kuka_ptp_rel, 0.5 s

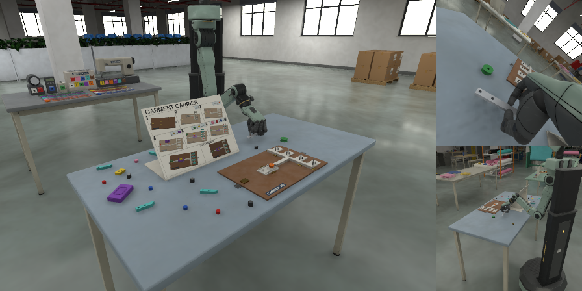R joints -30 7 114 7 -83 -10, 511 301 884, 2 1 -100, 75 67 3, 3, tips 22 40 128, 25 70 131, 8 54 76, -13 51 68. Torso joints 654. Base. Camera 1820 113 1387, -92 -2 -40, -2 100 0

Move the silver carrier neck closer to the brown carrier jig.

PTP_REL {A1 -1.31, A2 0.25, A3 -3.59, A4 -0.76, A5 3.43, A6 0.75}
GRIP(0.2)
